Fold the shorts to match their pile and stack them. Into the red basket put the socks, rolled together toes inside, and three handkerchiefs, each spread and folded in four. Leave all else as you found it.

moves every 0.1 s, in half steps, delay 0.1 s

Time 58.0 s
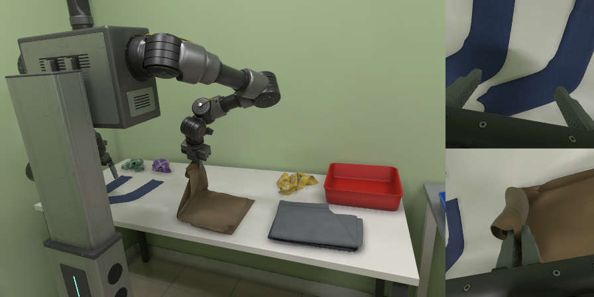C517 R465614550495587549588527462007e534535519 L348634594511597523592500460110e326594516

R514510491502500506500
R530518483503500510500
R549522477506500510500e557536319
R558524475509500514500
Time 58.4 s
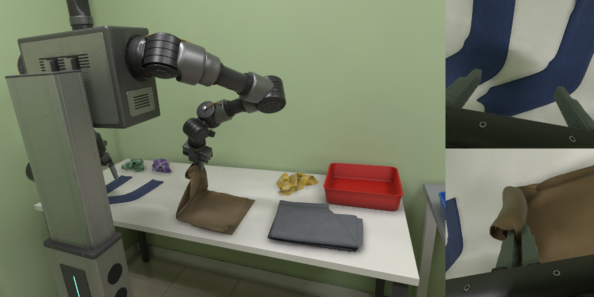C517 R467616548493587548587529461007e539540505 L348634594511597523592499460110e326594516

R565532474509500516500
R569540476510500518500
R570544475511500517500
R571550472511500517500
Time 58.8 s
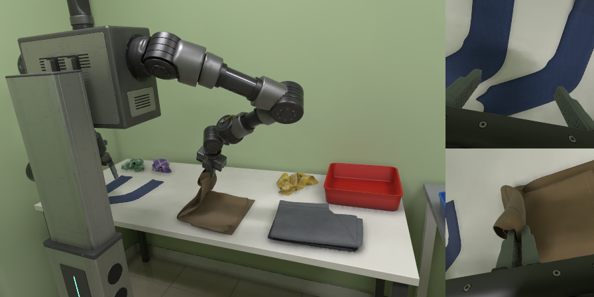C517 R481623543483583553584541463007e546540473 L348634594511597523592500460110e326594516

R572554468510500518500
R570558468510500518500
R570560468510500518500
R568564469510500518500
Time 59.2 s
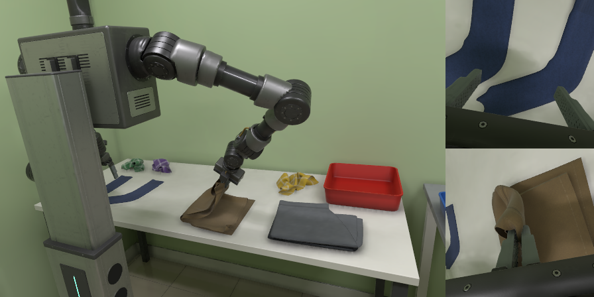C517 R494634537474577558578552466007e547539463 L348634593510597523592500460110e326594516

R565562472509500516500
R543544480505500512500
hold
R502502499
